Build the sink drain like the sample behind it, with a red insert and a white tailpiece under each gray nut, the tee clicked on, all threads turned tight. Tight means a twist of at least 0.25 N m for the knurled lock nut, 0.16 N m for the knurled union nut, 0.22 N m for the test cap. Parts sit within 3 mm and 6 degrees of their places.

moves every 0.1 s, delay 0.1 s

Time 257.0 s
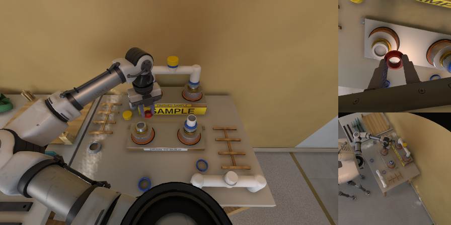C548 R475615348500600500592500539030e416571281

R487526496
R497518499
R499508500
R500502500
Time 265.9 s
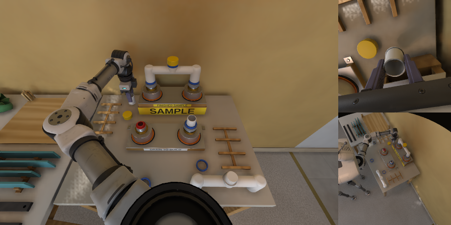C548 R448634396500600500498500600037e431579307

R516469459500459500500e480484471
R518476455500457500500e480489468
R519480452500456500500e482490469
R520485450499456499500e483492467
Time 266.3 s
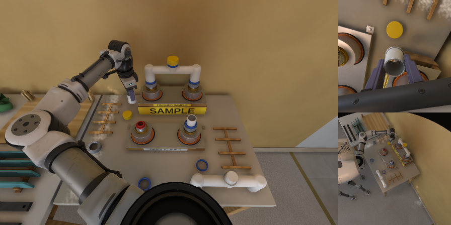C548 R454620381499600501445499584037e423571295

R520487450500457499500e485490467
R520489450500460499500e487491468
R520494452500465500500e489492470
R518501456499471499500e492496475
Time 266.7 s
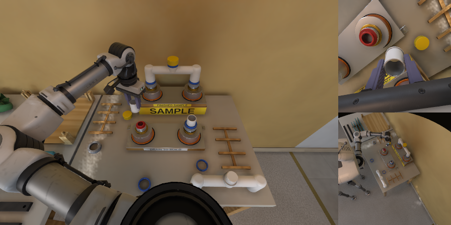C548 R462615360499600501408499538037e417567282

R513510469499480499500
R508514483499489499500
R504513493500495500500
R501508498
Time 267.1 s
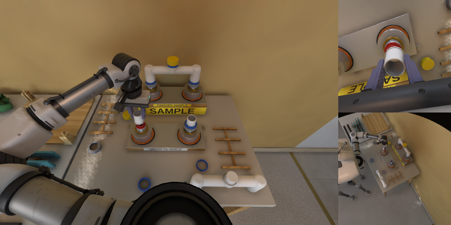C548 R468618347500600500400500509037e414567274

hold
hold
hold
R500501500
R500502500
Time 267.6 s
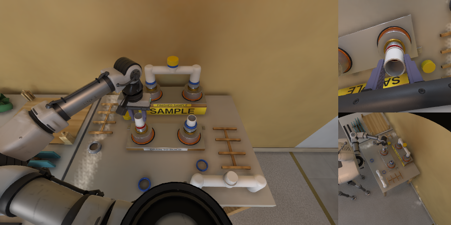C548 R468620346500600500400500507037e414568274

R500503500
hold
R500502501
R500502501
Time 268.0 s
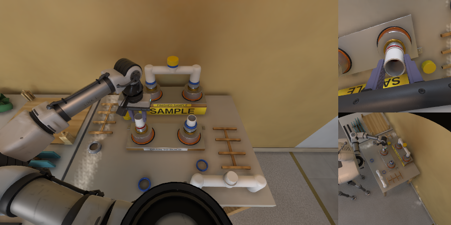C548 R468621346500600500400500507037e414569274

R500502500
R500502500
hold
hold
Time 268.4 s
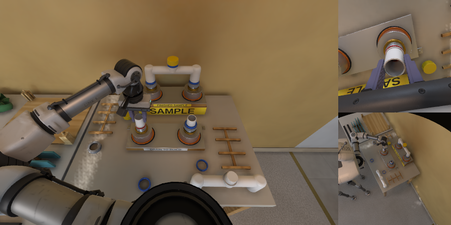C548 R468621346500600500400500507037e414569274

hold
R500501500
R500502500
R500503500
R500503500500500500513
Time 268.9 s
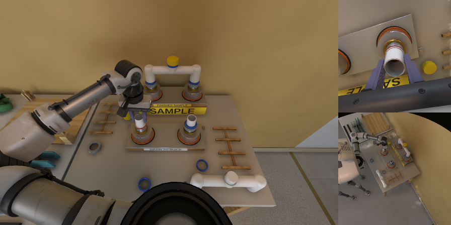C548 R468622346500600500400500507037e414570274

hold
hold
hold
hold
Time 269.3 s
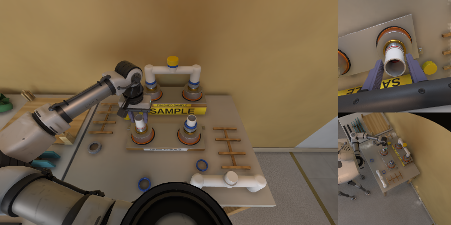C548 R468623346500600500400500507050e414570274

hold
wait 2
R500486500500500500524
R498472499500499500500
R491466497500496500500e501481494
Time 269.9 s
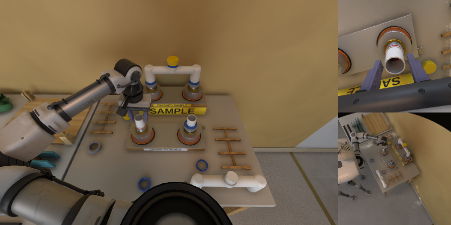C548 R468619346500600500400500507050e414570274

R482471495500492500500e498484485
R468487491500487499500e495493474
R456504488500483499500e493504467
R450519486499480500500e492512464
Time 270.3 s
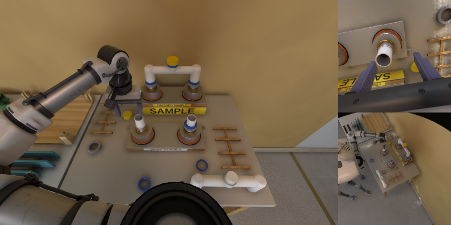C548 R456611343500600500401500490074e412565264

R450526486499478500500e494513466
R451529486500477500500e496514468
R451530486500477500500e497516469
R452531486500477501500e498517472
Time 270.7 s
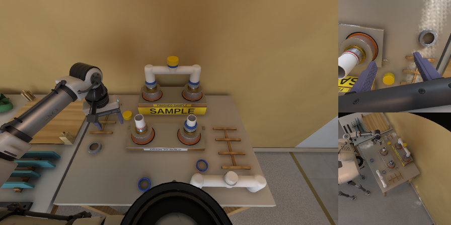C548 R438621338501600500407501463074e410569254

R453533487500478501500e500515476
R457537488500480500500e500517479
R463540489500483500500
R476536494500489500500
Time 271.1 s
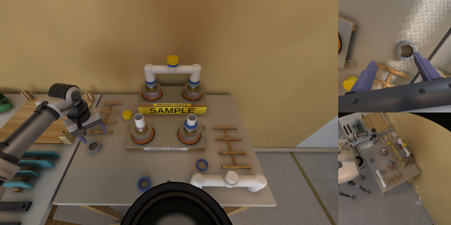C548 R419635333501600500422501437074e410576244

R488531497500494501500
R497517500
hold
R500500500500500500500
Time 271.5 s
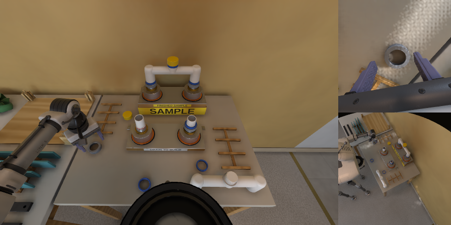C548 R414646332500600500428500431074e410583241

hold
R500501500
R497508500e500501500
R494516501e500504501
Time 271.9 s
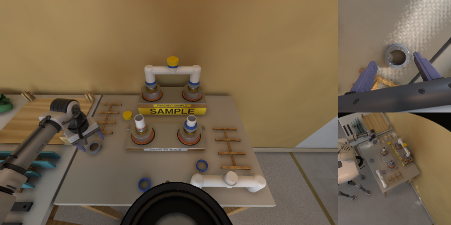C548 R414646332500600500428500431074e410583241

R495520501
R498519501
R500512500
R500506499
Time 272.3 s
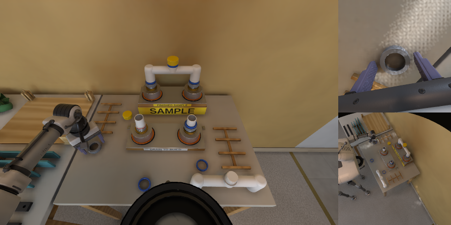C548 R412654332500600500428500431074e411586242

hold
hold
R500500500500500500480
hold
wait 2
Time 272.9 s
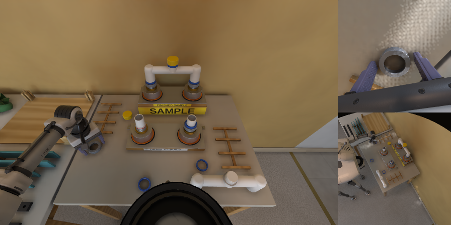C548 R412654332500600500428500431073e411586242

hold
hold
R500500500500500500496
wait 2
R501487501500499500500
R505473502500496500500
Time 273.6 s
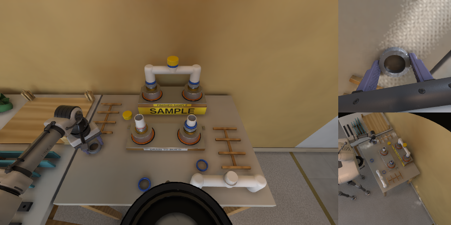C548 R413654332500600500428500431057e411586242

R517462505500491500500e499481504
R530459508500486500500e498479509
R537460510500483500500e498479514
R539465510500481500500
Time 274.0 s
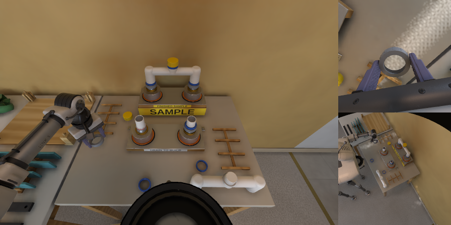C548 R421639334500600500439500421057e410580244

R538466511500480500500
R538471509500479500500e501482520
R537472510500479500500e501481519
R536472510500480499500e503480522
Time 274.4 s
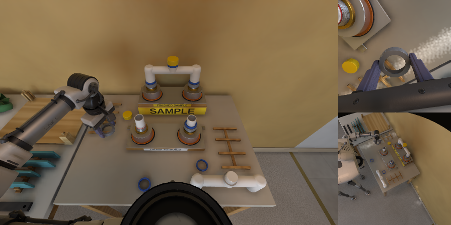C548 R437625338500600500464500407057e410573251

R537471510500480499500
R538471510501480500500
R542472512501480500500
R544477512500481500500
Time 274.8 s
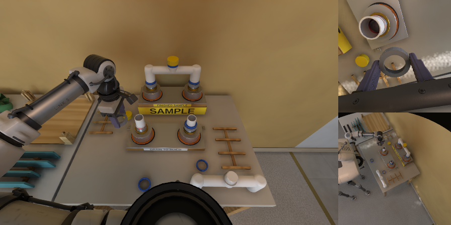C548 R452614342500600500491500400057e412565260

R540491511500485500500e508486528
R531506508500489500500e506493521
R517519505500493499500e503503513
R507524502500496499500
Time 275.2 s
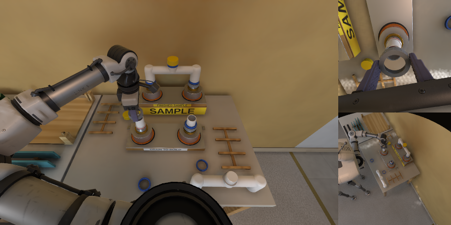C548 R467612346500600500511500401057e415559272

R501519500
R500509500
hold
hold
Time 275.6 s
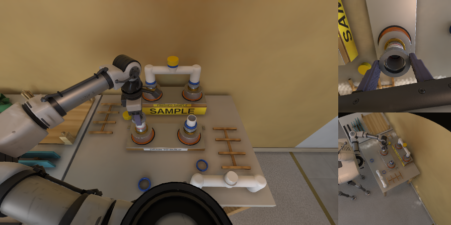C548 R468618346500600500514500401057e415562273

hold
R500501500
R500502500
R500503500
R500503500
R500502500
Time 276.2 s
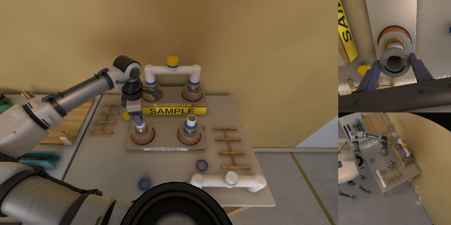C548 R468619346500600500514500401057e415563273

R500502500
R500502500
R500502500
hold
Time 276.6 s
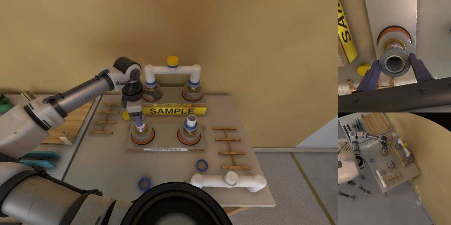C548 R468620346500600500513500401057e415563273

hold
hold
R500506500
R500512500
R501515500
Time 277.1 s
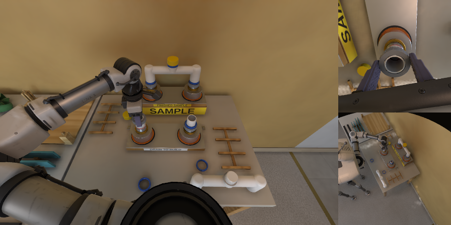C548 R468621347500600500514500401057e414564273

R500515500
R500515499
R500514499
R500510500
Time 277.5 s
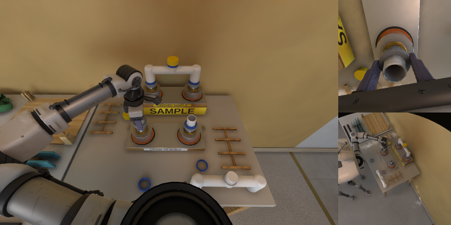C548 R468627346500600500513500401057e414567273

R500505501500504500500e499500499
R500502500500524500500
R500502500500545500500
R500502500500558500500e499506499
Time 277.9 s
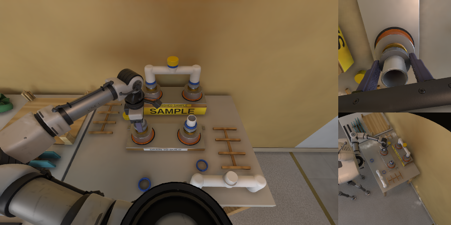C548 R468630346500600500501500400057e414569274

R500502500500561500500
R500502500500561500500e500504500
R500502501500561500500
R500502501500561500500
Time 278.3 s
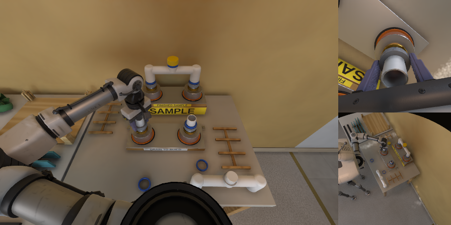C548 R468629346500600500420500439057e414571274

R501502501500561500500e500505501
R501502501500562500500
R501502501500562500500
R501502501500561500500e500505501
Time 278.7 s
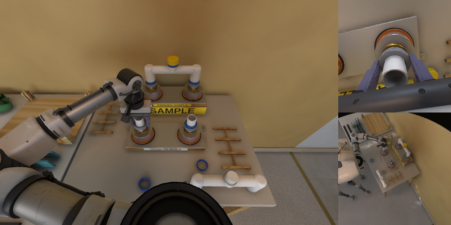C548 R468629346500600500401500510057e414572274

R501502501500561500500
R502502501500562500500
R502502501500562500500e500505501
R502502501500561500500
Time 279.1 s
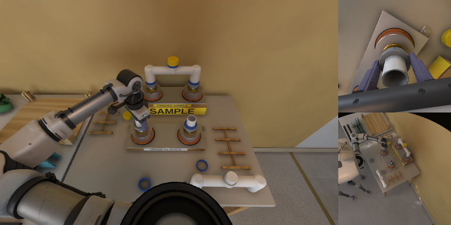C548 R468630346500600500443500582057e413575274

R502502500500561500500
R502502500500562500500e501504501
R502502500500562500500
R502502500499561500500e500502501
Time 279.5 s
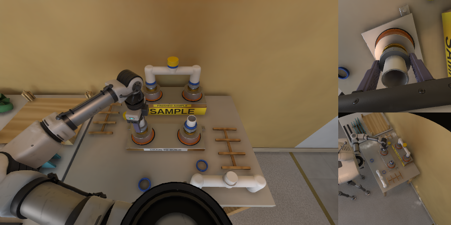C548 R468630346500600500524500597057e414577274

R502502500499561500500
R502502499499562500500
R502502499499562500500e500502501
R502502499499561500500
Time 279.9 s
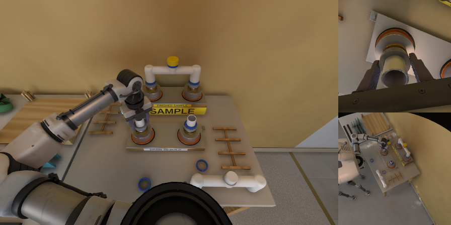C548 R468630347500600501589500545057e414578274

R501502499499559500510
R501502499499547501509e500501501
R501502499499531501500
R501501499499516500500
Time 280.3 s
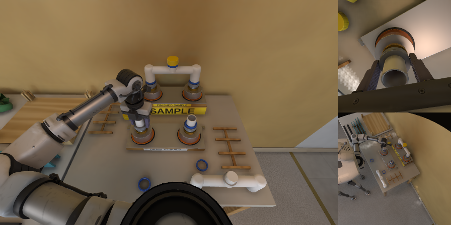C548 R468630347501600500595500469058e414579274

R500500500500506500500
hold
hold
hold
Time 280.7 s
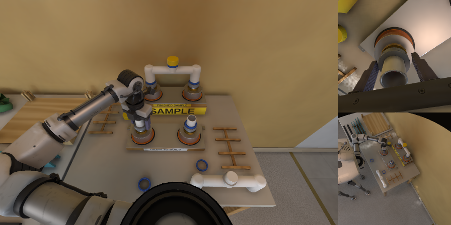C548 R468630346500600500590500456066e414579274

hold
R500500500500475500500
R500500500500450500500e499496500
R500500500500437500500
R500500500500437500500e499496499
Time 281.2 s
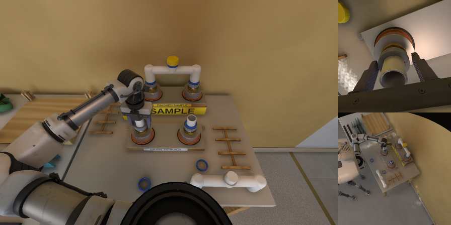C548 R468630346500600500600500498066e414578274

R500500500501437500500
R500500500500436500500e499498499
R500500500500436500500e500496500
R500500500500436500500
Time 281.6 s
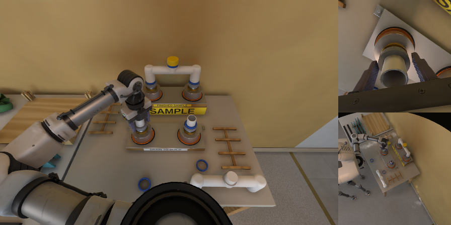C548 R468630346500600500564500577066e414578274

R500500500501437500500e500495499
R500500500501437500500
R500500500500436500500e500496500
R500500500500436500500
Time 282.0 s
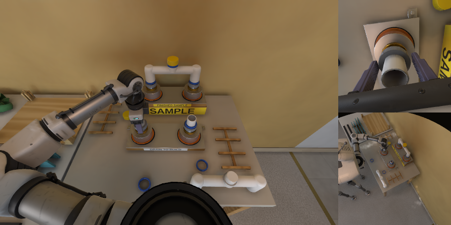C548 R468630346500600500469500595066e414576274

R500500500500436500500e500495500
R500500500500437500500
R500500500500437500500e500495500
R500500500500436499500e500495499
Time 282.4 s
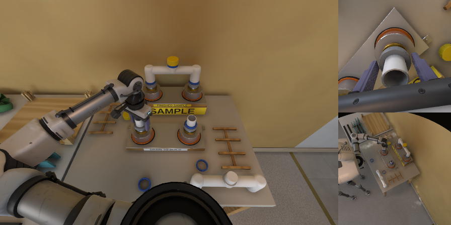C548 R468630346500600500411500545066e414575274

R500500500500436500500
R500500500500436500500e499494498
R500500500501437500500
R500500500501437500500e501494500
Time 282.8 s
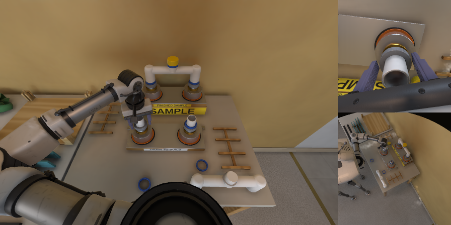C548 R468630346500600500415500448066e414572274

R500500500500437500500
R500500500500439500485e501494501
R500499500500452500500
R500500500500473500500
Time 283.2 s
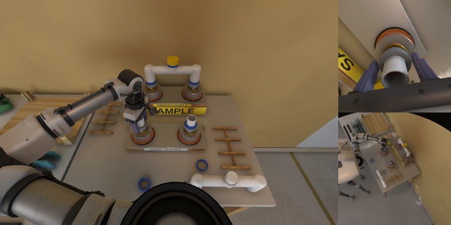C548 R468630346500600500479500402066e414570274

R500500500500509499500e500499499
R500501500500542500500
R500500500500560500500
R500500500500564500500e499506499
